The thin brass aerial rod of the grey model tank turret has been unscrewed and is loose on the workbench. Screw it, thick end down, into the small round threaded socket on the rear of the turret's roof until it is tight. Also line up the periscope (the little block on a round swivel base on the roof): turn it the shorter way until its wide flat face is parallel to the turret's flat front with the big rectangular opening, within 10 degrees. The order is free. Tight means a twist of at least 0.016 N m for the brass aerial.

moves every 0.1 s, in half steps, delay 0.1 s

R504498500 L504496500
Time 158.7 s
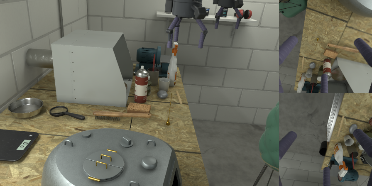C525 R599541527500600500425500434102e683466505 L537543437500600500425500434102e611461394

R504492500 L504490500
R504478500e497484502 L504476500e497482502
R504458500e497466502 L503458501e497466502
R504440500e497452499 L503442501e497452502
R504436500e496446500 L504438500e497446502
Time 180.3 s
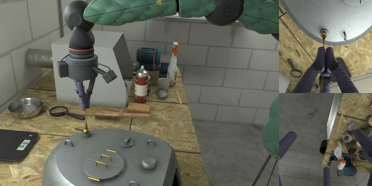C525 R599529527500600500425500434102e683453505 L465581401500600500475500403003e552508402

L500500504500644500500
L500500504500644500500
L501500506500644500500
L501500506500644500500
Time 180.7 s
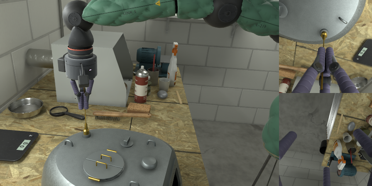C525 R599529527500600500425500434102e683453505 L465581402500600500415500447002e552509402

L503500508500644500500
L504500507500644500500
L504498507500644500500
L506498506500644500500
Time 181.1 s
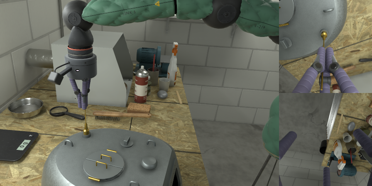C525 R599529527500600500425500434102e683453505 L465581403500600500402500520002e552509403

L509498506501644502500
L508498505501642502500
L509500504502628499500
L508500502500606500500
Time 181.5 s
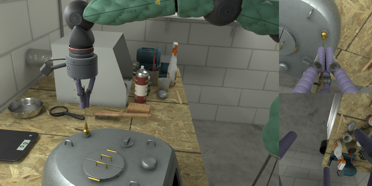C525 R599529527500600500425500434102e683453505 L465581404500600500443500582003e552507402

L507500503500570500500
L506498501
L506498501500516500500
hold
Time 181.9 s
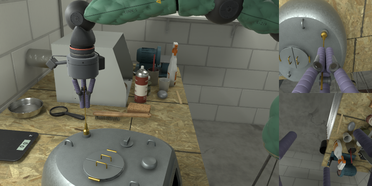C525 R599529527500600500425500434102e683453505 L465581404500600500478500597002e553507402

hold
hold
L504498500500500500514
hold
hold
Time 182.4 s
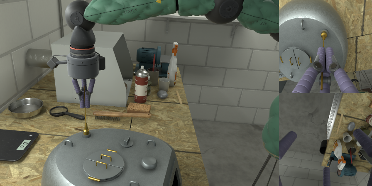C525 R599529527500600500425500434102e683453505 L465581404500600500479500598003e553507402

hold
hold
L504496500
hold
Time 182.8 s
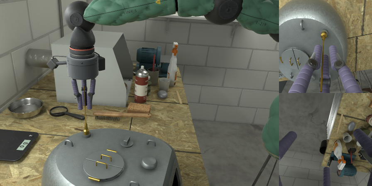C525 R598529527500600500425500434102e683453505 L465581404500600500480500598017e553507402

hold
hold
hold
L503496501501494502500
L503496501501472502500
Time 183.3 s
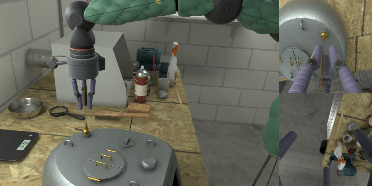C525 R599529527500600500425500434102e683453505 L465581404500600500479500598017e553507402

L502496499500444500500
L502496499500410500500
L501496497500382500500
L502496496500364500500
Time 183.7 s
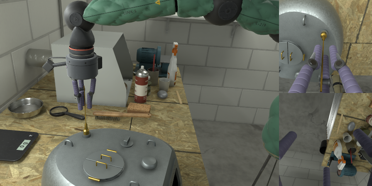C525 R599529527500600500425500434102e683453505 L465581404500600500443500582017e552508403

L501496494500356500500
L503496493500352500500
L503496493500350500500
L506496494500350500500
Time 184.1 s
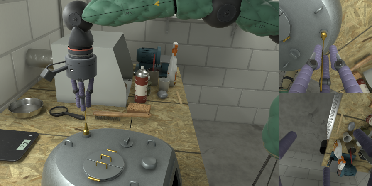C525 R599529527500600500425500434102e683453505 L464581403500600500402500518017e552509402

L506496494500350500500
L508494495500350500500
L508494495500350500500
L510494496500350500500
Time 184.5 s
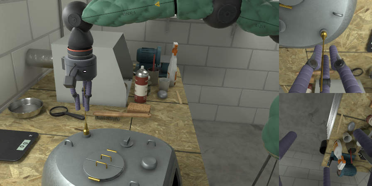C525 R599529527500600500425500434102e683453505 L465581402500600500419500442017e552509402

L510496496500352500500
L511496498500352500500
L511496498500350500500
L510496501500350500500
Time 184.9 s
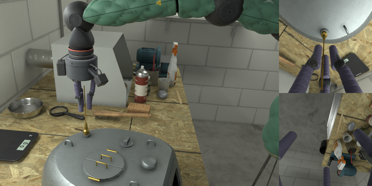C525 R599529527500600500425500434102e683453505 L465581402500600500484500401017e553507401

L510494501500350500500
L511496503500350500500
L509496504500350500500
L509494504500350500500
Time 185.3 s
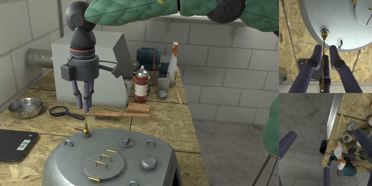C525 R599529527500600500425500434102e683453505 L466581402500600500560500420017e554506401

L508494505500350500500
L508496505500352500500
L506496506500352500500
L503496505500350500500
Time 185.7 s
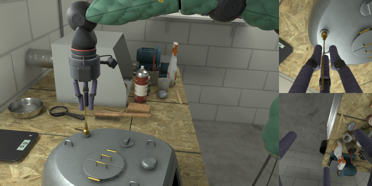C525 R599529527500600500425500434102e683453505 L467581403500600500599500487017e554505401

L503494505500350500500
L503496505500350500500
L503496505500354500500
L502496503500368500500
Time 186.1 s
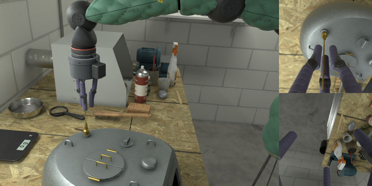C525 R599529527500600500425500434102e683453505 L467581403500600500578500562017e554506402

L501496502500390500500
L503496501500426500500
hold
hold
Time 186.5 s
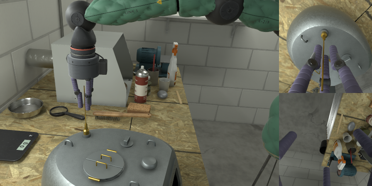C525 R599529527500600500425500434102e683453505 L466581404500600500540500591017e553507402

L504494500500494500500
hold
hold
L504496500498500501483
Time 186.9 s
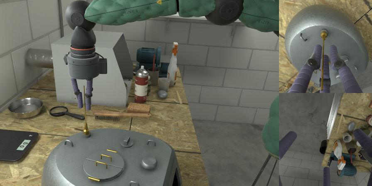C525 R599529527500600500425500434102e683453505 L466581404500600500538500593017e553507403

hold
hold
L506496501500500500500
hold
hold
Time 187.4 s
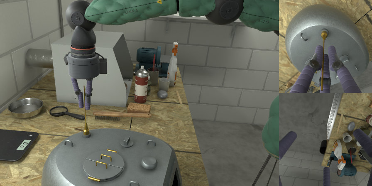C525 R599529527500600500425500434102e683453505 L466581404500600499538501592004e553507403

hold
hold
L506496501500526500500
L507496500500554500500
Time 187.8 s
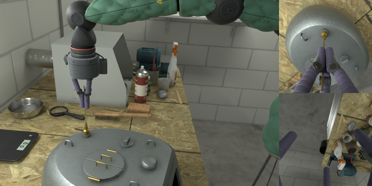C525 R599529527500600500425500434102e683453505 L466581404500600499538501592002e553507403

L506496499500590500500
L508496497500614500500
L508496497500630500500
L507496496500638500500
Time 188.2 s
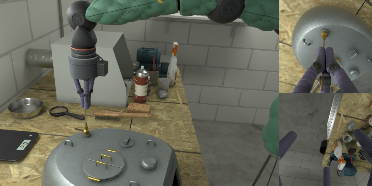C525 R599529527500600500425500434102e683453505 L467581403500600499575501566002e554506402

L507496496500642500500
L504496495500642500500
L504496495500642500500
L502496496500642500500
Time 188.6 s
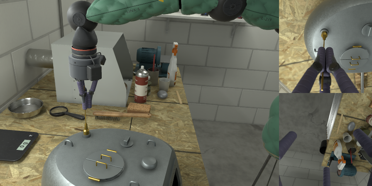C525 R599529527500600500425500434102e683453505 L467581403499600500600501496002e554505401

L501496494500644500500
L500496496500644500500
L500496496500644500500
L499496498498642501500
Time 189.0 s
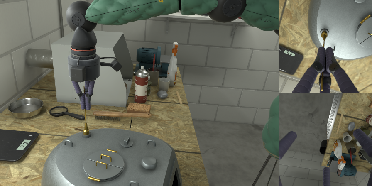C525 R599529527500600500425500434102e683453505 L466581402500600500570500428002e553506401

L499496498498642501500
L497496499500642500500
L498496501500644500500
L498496501501640502500
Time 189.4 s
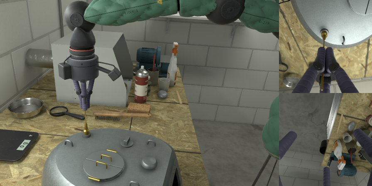C525 R599529527500600500425500434102e683453505 L466581402500600500501500400002e553508401

L499496503501626502500
L499496503501606502500
L501496502501570502500
L501496502501540502500
